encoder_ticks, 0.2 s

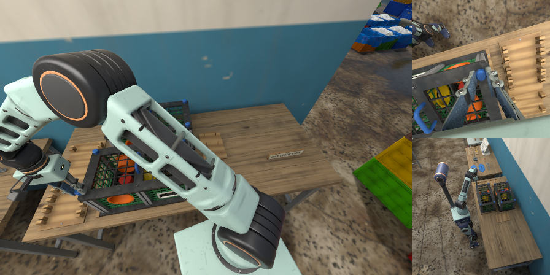R joints -40 46 23 80 -19 57 77, 370 474 245, 0 0 -100, 17 99 0, 23. Torso joints 448. Base. Head -20 50. Camera -8 109 819, 60 -22 -77, -34 -94 0
1593,2574,2305,2963,1830,2697,2920,23,448,0,0,2048,1821,2618

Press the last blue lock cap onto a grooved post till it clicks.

1584,2585,2298,2961,1823,2692,2927,9,448,0,0,2048,1821,2618
